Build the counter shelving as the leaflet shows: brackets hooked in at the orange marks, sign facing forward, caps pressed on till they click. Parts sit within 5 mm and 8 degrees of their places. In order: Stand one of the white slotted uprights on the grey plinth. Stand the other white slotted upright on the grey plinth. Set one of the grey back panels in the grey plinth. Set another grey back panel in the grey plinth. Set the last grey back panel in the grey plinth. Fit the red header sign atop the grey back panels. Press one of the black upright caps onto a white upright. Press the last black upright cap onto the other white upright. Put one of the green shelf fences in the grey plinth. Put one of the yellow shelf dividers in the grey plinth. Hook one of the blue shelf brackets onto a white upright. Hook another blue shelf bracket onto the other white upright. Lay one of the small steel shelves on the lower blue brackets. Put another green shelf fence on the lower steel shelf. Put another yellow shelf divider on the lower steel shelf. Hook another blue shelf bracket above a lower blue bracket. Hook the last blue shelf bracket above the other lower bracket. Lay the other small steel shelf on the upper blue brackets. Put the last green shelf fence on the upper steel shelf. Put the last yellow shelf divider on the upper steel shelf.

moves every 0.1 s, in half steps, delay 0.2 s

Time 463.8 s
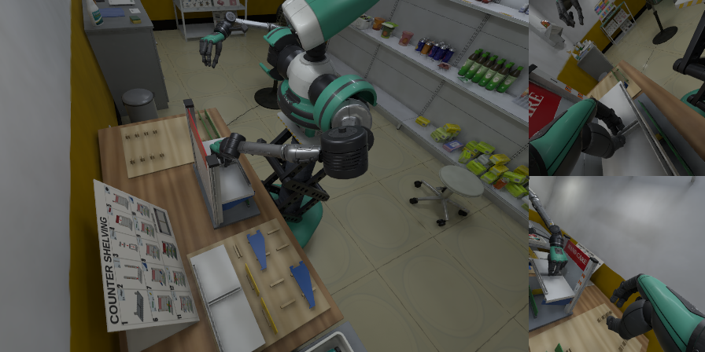C549 R453623512488585449452450428022t515528624i524566625m506565625r490541566l479539560e546609581 L477672413491599505539508408004t515463624i524443626m507444625r490457556l478458550e550588345

L497508497
hold
hold
L497500499t501483494i499508497m499508496
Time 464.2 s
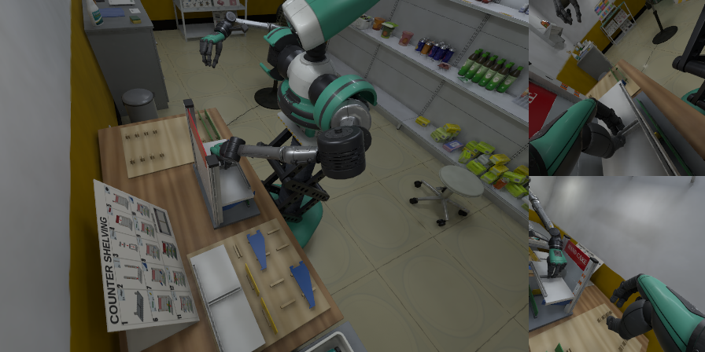C549 R453623512488585449452450428022t515528624i524566625m506565625r490541566l479539560e546610581 L477675413490599505538508408004t515463624i524443626m507444625r490457556l478458550e549589346

Lt500494498i500503499m499503499
Lt500501500i500499500m500499500
Lt500501500i499499500m500499500
Lt500502500i499498500m500498500
L497500499t499502500i500498500m500498500
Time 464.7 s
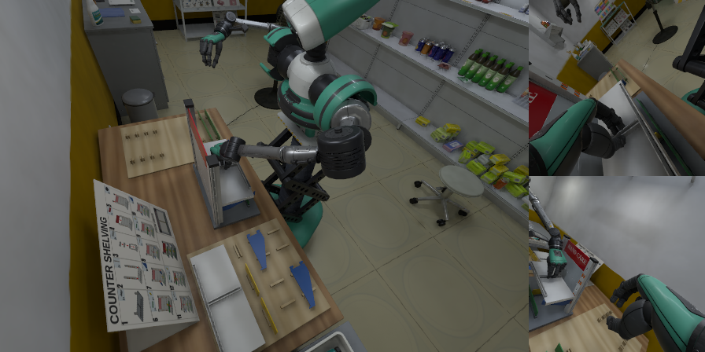C549 R453623512488585449452450428022t515528624i524566625m506565625r490541566l479539560e546610581 L477675413490599505538509408006t516464624i524442626m506443626r490457556l478458550e549588346

Lt499505500i500494500m500495500r500501501l500501501
Lt499510500i500491500m500491500r500501502l501503503
Lt500509500r500502506l500501504
Lt500507500r500501504l500501503
